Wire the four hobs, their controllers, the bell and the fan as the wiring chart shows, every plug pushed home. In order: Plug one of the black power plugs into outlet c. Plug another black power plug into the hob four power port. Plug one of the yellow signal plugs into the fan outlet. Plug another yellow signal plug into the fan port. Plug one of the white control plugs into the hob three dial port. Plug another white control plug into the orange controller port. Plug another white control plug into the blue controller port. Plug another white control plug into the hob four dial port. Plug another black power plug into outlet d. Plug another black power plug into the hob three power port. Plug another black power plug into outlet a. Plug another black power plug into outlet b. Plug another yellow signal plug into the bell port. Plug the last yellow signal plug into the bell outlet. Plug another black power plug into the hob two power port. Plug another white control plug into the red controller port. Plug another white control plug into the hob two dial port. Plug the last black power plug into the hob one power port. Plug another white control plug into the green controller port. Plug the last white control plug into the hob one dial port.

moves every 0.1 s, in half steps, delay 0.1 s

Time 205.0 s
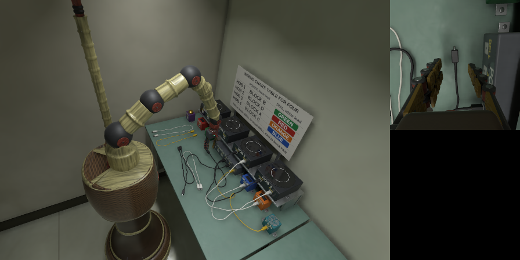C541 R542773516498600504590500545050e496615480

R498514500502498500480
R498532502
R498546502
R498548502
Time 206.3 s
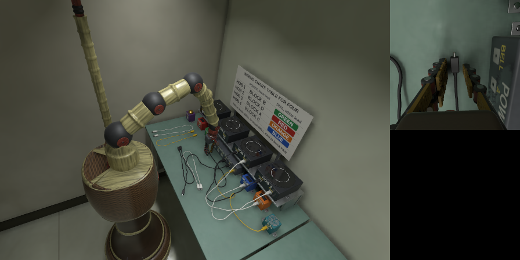C541 R542786517498600504589500545030e500625483

hold
hold
hold
hold
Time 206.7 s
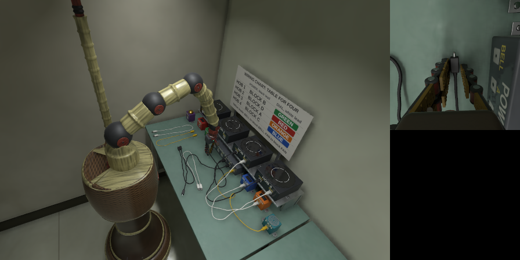C541 R542786517498600504589500545018e500625483

hold
hold
hold
R498494498
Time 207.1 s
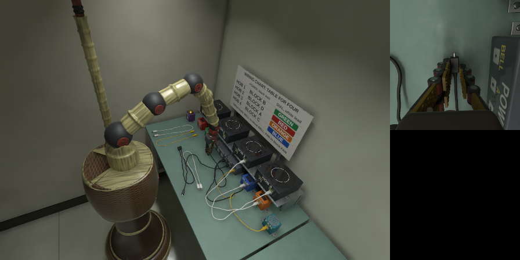C541 R542786517498600504589500545015e500625483

R498484498500504500500
R498476498500512500500
R500476496500530500500
R500482494500550502500
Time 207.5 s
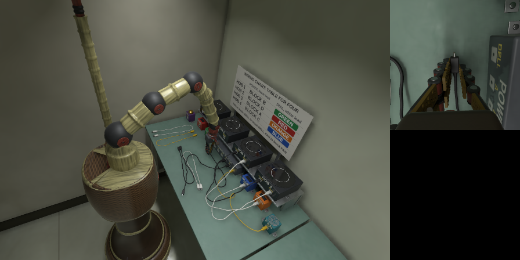C541 R542783517498600504592500539015e499622482

R501486492502566500500
R503488488500576500500
R503490486500580500500
R503492488500580500500
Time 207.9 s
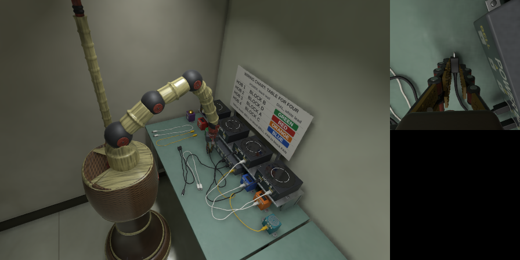C541 R542781515500600505600500498015e499621481

R503494488500580500500
R505496488500580500500
R507496489500578500500
R507498491500572500500
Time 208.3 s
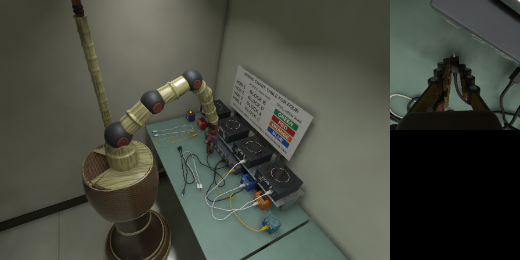C541 R544781513503600504577500436015e499620480

R510498495500560500500
R512498501500546500500
R519496507500528500500
R523496510
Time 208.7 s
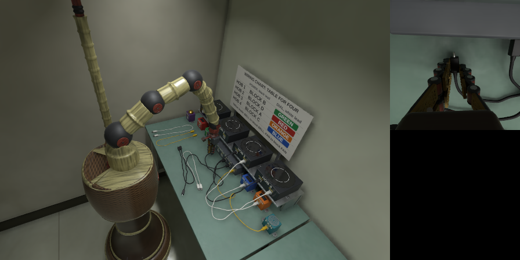C541 R546781513504600502546500411015e499621481

R517496507502502498500
hold
hold
R498496496500500500500
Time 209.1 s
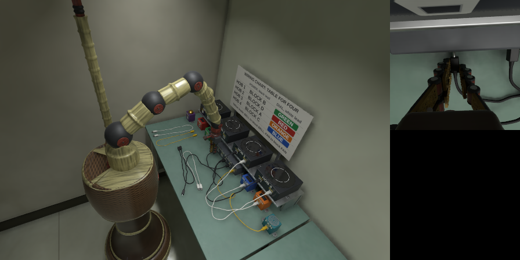C541 R550781514505600502544500410015e500622481

hold
R502496500500500502500
R506494502498502504500
R512494503
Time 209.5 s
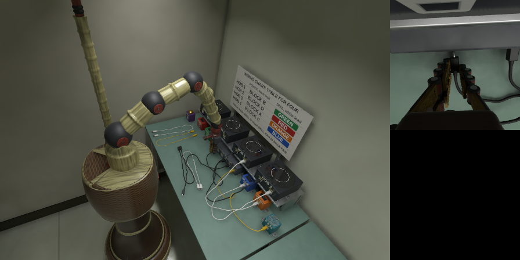C541 R550781514504600502544500410015e500622481

R519494507
R517494507
hold
hold
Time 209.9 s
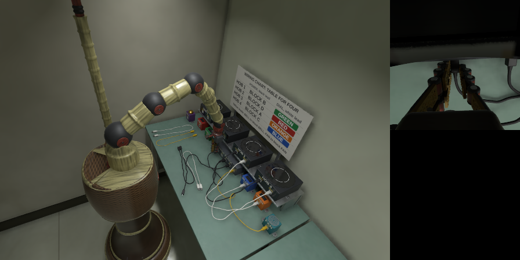C541 R552781516502600501543500410015e501624481

R508496501
hold
R514496505
R521496509
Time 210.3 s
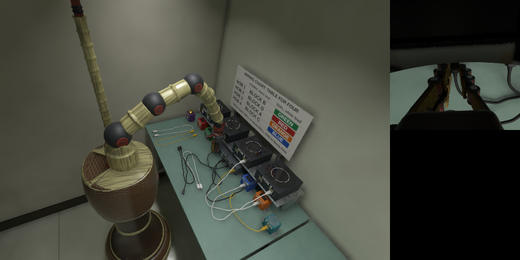C541 R552781516502600501543500410015e501625481

R521496509
hold
hold
R502496500
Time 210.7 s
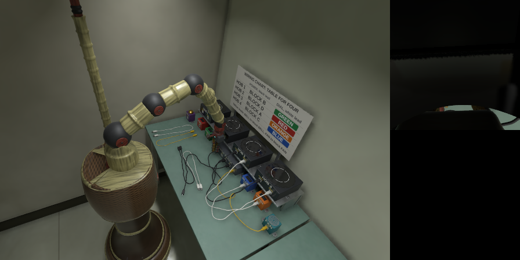C541 R554781516501600501544500410015e502626481

R496494496
R494494494
hold
hold
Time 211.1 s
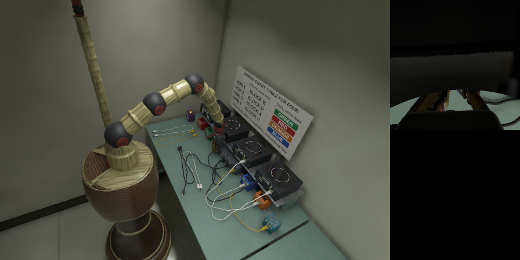C541 R554781516503600501543500410015e501625481

R496494494500500500535
hold
hold
hold
hold
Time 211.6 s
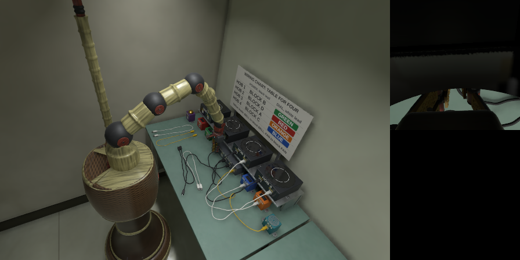C541 R553781516503600501544500410018e501624481

hold
hold
hold
hold
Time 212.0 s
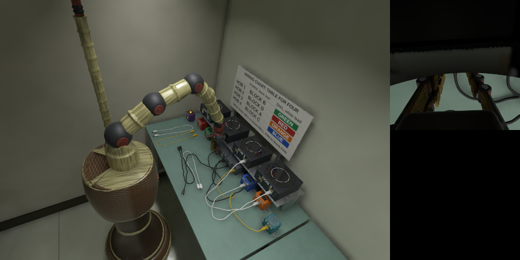C541 R553780516503600501543500410049e501624481

R498496498
R498488498
R496472498500498500500
R486458497500492500500
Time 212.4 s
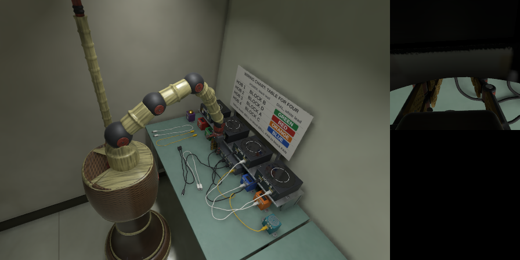C541 R553780516503600501543500410050e501624481

R466452498500484500500
R440454500500472500500
R418458504500458500500
R406466507500446500500
